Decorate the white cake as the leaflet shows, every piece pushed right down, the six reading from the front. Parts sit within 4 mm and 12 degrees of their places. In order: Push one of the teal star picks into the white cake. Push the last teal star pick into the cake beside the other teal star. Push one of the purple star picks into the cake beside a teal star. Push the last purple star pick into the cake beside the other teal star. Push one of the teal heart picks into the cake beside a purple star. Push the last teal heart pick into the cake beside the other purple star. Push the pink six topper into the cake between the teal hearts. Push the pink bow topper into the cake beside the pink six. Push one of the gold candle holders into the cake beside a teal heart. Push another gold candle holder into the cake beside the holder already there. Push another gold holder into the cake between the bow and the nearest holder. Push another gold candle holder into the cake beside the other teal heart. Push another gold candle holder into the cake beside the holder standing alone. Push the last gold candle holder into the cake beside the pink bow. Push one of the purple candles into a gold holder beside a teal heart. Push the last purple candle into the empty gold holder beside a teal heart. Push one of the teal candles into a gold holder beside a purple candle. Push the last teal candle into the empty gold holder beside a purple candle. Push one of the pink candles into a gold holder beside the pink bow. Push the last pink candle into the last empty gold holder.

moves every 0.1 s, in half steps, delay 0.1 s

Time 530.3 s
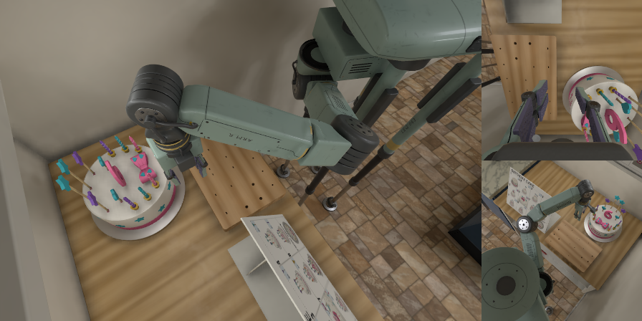C562 R470628310500600500415500447050e553604314

hold
hold
hold
hold
hold
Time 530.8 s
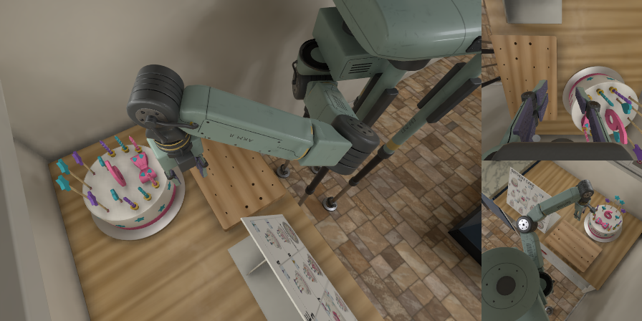C562 R471628310500600500415500447050e553604314

hold
hold
hold
hold
hold
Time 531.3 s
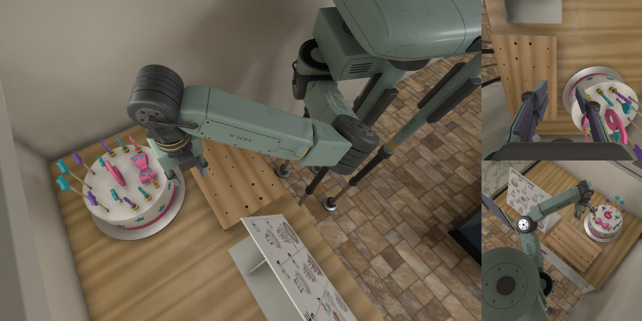C562 R471628310500600500415500447050e553604314

done
